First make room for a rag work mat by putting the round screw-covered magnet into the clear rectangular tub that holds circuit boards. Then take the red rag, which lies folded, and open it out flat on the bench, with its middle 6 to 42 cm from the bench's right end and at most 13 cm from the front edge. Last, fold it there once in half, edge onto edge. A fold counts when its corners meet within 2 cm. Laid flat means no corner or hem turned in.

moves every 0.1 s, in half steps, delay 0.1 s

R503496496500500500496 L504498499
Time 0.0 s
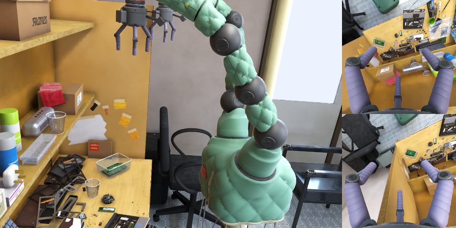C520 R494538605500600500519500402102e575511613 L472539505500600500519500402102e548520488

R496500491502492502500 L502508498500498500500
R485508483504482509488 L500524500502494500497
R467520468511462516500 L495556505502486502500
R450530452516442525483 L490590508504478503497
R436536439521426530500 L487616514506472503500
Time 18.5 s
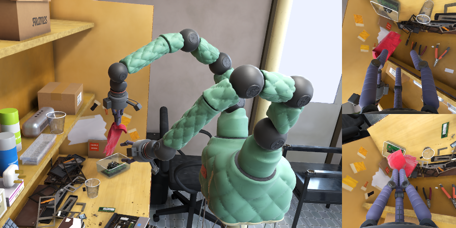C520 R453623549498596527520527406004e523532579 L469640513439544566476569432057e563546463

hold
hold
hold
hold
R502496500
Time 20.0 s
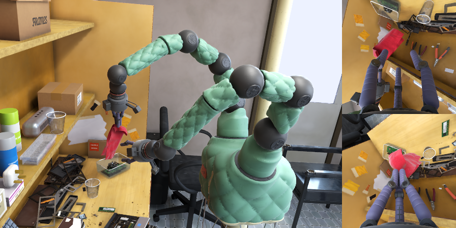C520 R453625549499596527516526405004e522534578 L469640513439544566476569432057e563546463

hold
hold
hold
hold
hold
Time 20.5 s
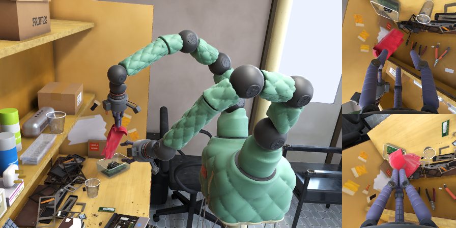C520 R453625549499596527516526405004e522534578 L469640513439544566476569432057e563546463

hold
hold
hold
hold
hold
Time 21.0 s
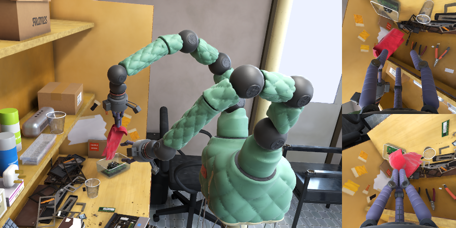C520 R453625549499596527516526405004e522534578 L469640513439544566476569432057e563546463

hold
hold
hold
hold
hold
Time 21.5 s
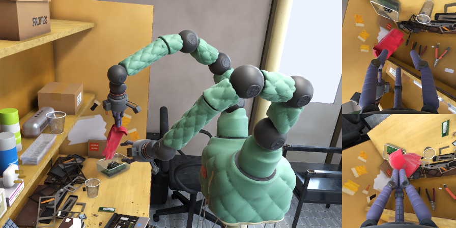C520 R453625549499596527516526405004e522534578 L469640513439544566476569432057e563546463

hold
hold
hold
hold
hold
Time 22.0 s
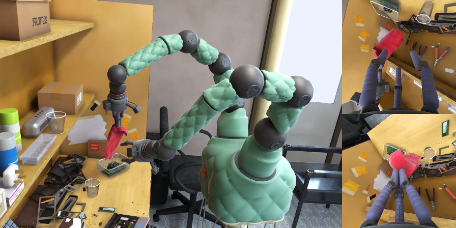C520 R453625549499596527516526405004e522534578 L469640513439544566476569432057e563546463

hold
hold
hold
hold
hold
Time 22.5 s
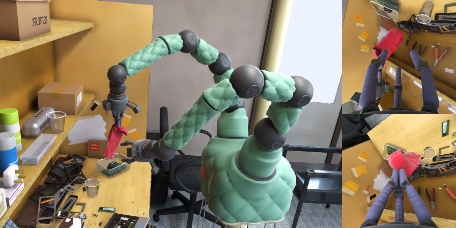C520 R453625549499596527516526405004e522534578 L469640513439544566476569432057e563546463

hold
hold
R502496500498490500500 L499502504496506511497
R502492500498478500500 L496510509492516523489
R502488502500456500500 L493522517486530542500
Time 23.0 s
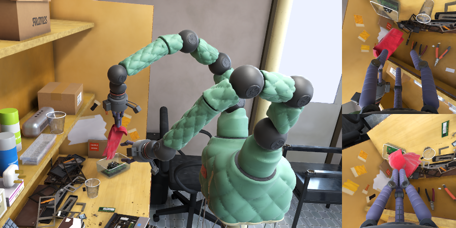C520 R453625549498597526521526406004e523533578 L469640514439542567470566431057e562548463

R502484502500438500500 L489530524481542558482
R502482502500424500500 L489536528479548569500
R502482502500418500500 L489538528478550575479
R504482501500416500500 L489540528476552575500
R504482501500416500500 L489538526476550573496
